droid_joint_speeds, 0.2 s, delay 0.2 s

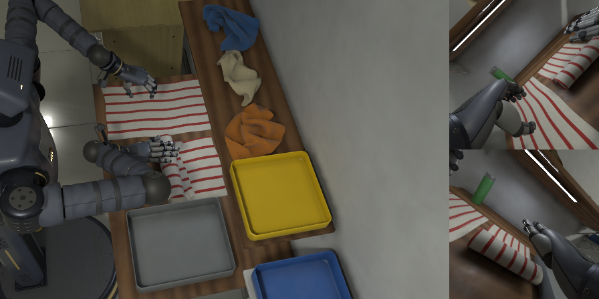R joints 83 -2 -124 118 -164 108 -50, 428 49 967, 47 0 -88, 88 1 47, 29, tips 58 103 75, 27 142 98, 5 152 104, -17 142 101, -39 120 88. L joints 79 91 -101 136 35 -40 56, 428 300 1012, 17 -4 -98, -95 25 -17, 59, tips 15 -10 124, 21 -84 125, 4 -84 125, -13 -85 121, -27 -87 110. Torso joints 780. Base. Camera 297 -816 2424, 23 50 -84, 97 -23 12

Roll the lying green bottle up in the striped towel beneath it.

[-0.02, -0.11, -0.20, -0.12, -0.02, -0.05, 0.19, 0.71, 0.000, 0.000, 0.000, 0.000, 0.000, 0.000, 0.000, -0.014, 0.010, 0.000, 0.000, 0.000, 0.000, 0.000, 0.000, -0.01, 0.00, -0.01, -0.01, -0.02, 0.01, 0.01, 0.38, 0.000, 0.000, 0.000, 0.000, 0.000, 0.000, 0.000, 0.000, 0.000, 0.000, 0.000, 0.000, 0.000, 0.000, 0.000, 0.005, 0.000, 0.000, 0.00]
